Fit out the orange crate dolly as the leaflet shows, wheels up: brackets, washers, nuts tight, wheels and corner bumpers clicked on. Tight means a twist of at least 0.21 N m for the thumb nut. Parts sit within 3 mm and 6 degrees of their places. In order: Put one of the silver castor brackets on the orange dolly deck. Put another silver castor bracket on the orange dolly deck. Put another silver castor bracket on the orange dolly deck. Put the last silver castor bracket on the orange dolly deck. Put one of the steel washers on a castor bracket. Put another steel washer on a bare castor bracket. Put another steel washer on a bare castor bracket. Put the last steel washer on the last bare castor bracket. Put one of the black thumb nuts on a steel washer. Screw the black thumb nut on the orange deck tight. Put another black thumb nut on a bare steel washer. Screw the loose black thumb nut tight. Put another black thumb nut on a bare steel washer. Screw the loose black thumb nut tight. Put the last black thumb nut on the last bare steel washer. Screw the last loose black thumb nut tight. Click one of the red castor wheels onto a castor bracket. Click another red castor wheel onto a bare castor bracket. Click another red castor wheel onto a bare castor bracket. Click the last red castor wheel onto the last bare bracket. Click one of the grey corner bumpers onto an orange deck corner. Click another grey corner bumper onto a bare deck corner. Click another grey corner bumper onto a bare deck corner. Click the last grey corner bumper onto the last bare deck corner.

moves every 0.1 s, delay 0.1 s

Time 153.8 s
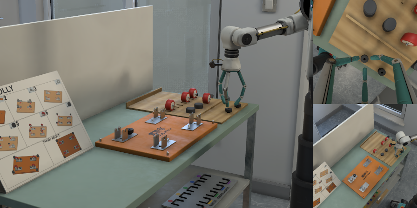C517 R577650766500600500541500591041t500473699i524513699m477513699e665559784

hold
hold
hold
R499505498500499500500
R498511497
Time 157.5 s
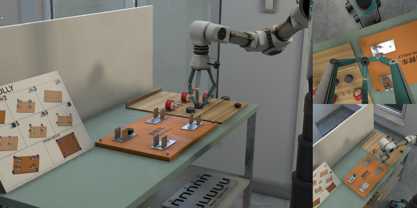C517 R541640728500600500406500466023t500483698i517509699m485509699e619583774

R477492457500435501500e458486492
R477493457500435501500
R478495457500435500500
R479495456500434500500
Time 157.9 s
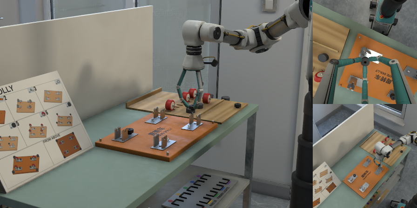C517 R534638715500600500451500413023t500483698i517509699m485509699e605580770

R479496456500434500500
R479497456500435501500
R479498456500435501500
R480498456500435500500
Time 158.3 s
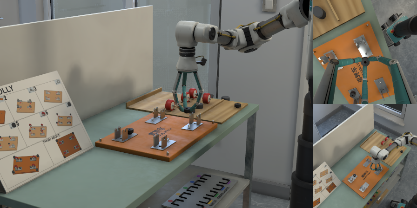C517 R527637701500600500521500402023t500483698i517509699m485509699e592579763

R480498456500435500500
R480498455500435500500
R480498455499435501500
R480499455500435501500
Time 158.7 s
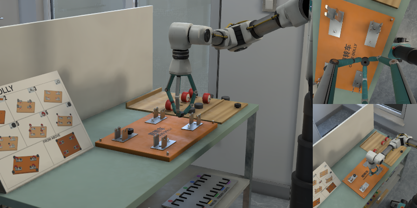C517 R521637687500600500580500440023t500483698i517509699m485509699e580577755

R480499456500435501500
R481501457500436500500
R482509460500441500500
R485517466500450500500
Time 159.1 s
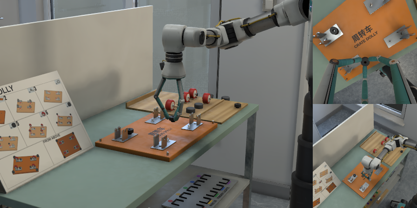C517 R514637673500600500600500508023t500483698i517509699m485509699e569573745

R491525477500466501500
R496525487500481501500
R499518495
R500509498
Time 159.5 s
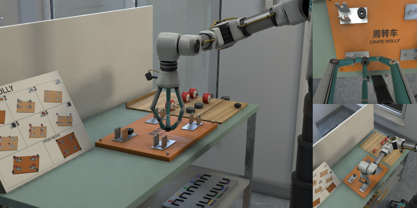C517 R510644664500600501587500550023t500483698i517509699m485509699e565573738

hold
hold
hold
hold
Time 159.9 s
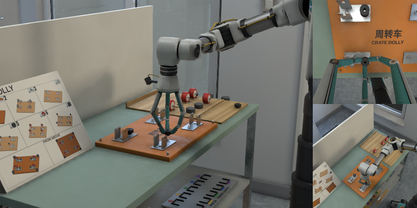C517 R510646664500600500585500552023t500483698i517509699m485509699e565574738

hold
R502504499
R502509499499500499500
R502513499
R501513499500504499500
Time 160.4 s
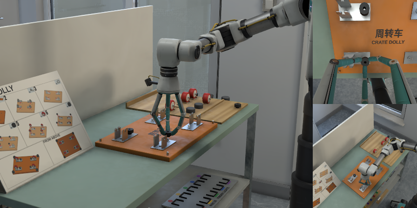C517 R510649664500600500585500552023t500483698i517509699m485509699e565575738

R501509499500524500500
R501505499500548500500
R501501499500567500500
R502501499500576500500
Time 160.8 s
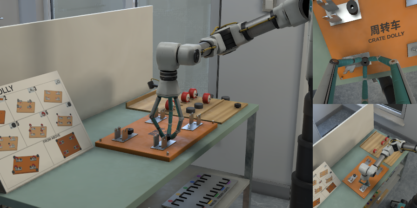C517 R510651664500600499597500525023t500482699i517509699m485509699e566577737

R502501499501579500500
R502501499501581500500
R502501499500581500500
R502501499500581500500
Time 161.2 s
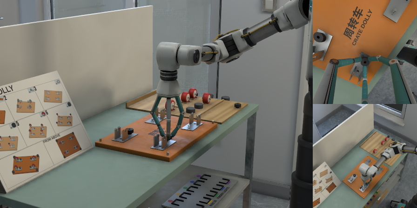C517 R510651664500600500582500443023t500482699i517508699m485509699e569584734

R502501499500581500500
R502501498500581499500e509518489
R502501498500582499500e504508495
R502501498500582500500e503505496
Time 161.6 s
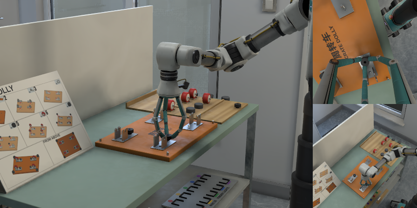C517 R510651664499600499508500400023t500482699i517508699m485508699e573592730

R502501498500581500500e502502499
R502501498500581500500e501501500
R502501498500581500500e500501499
R502501497500581500500e500500500
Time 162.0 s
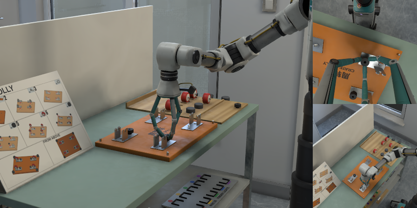C517 R510651664499600500427500431023t500482699i517509699m485509699e573593730

R502501497500581500500e499498501
R501501497500581500500e501502499
R501501497499581500500e501501500
R501501497499582500500e501501500
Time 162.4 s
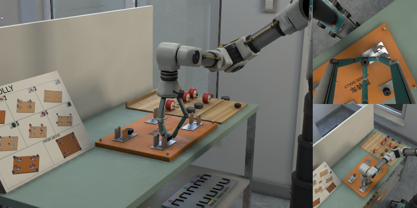C517 R511651665500600501401500513023t500482699i517509699m485509699e573593729

R501501497500582500500e501501500
R501501498500582500500e500500500
R501501498500581500500e503507495
R500501498500577500500
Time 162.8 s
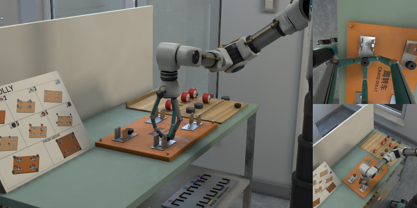C517 R511651664500600500448500585023t500482699i517509699m485509699e573593729

R500501498500557500500t501508498i486494495m511493496
hold
hold
hold
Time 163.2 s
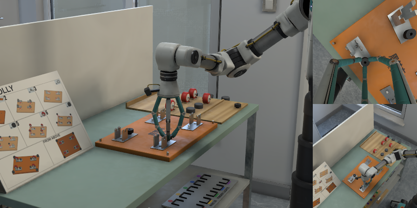C517 R511651664500600500503500600023t500482699i516509698m484509699e575597726

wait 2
Rt500506498i490495497m509495497
R501498499t500502499i497498499m503498499
R501492499t500499500i501500500m499500500
R500485499500496500500t500499500i501501500m499501500
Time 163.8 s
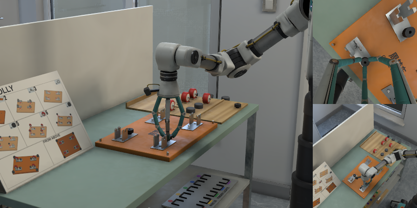C517 R511651664500600500506500600024t500482698i517509699m484509699e575597726

R500484499500477500500t500498500i501501500m498501500e491483511
R500488499500454500500t500503499i495497498m507497498e485467523
R501495500500436500500t500516495i479488492m523488491e484462526
R501498500500427500500t500499501i501500501m500501501e486465523
